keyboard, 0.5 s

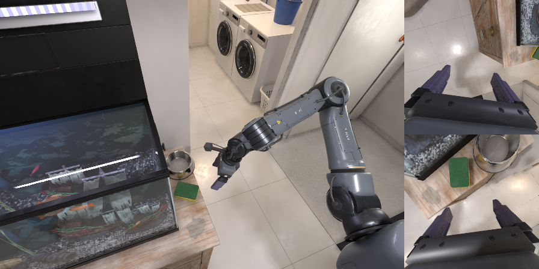R 77 704 413, -31 95 1, 9 2 100, 94. L 17 538 -72, -9 99 11, 10 -10 99, 94. Base. Camera 1670, 2 75 67, 100 -3 0

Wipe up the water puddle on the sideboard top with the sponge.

R> a72 f18 s26 i4 e7 j13
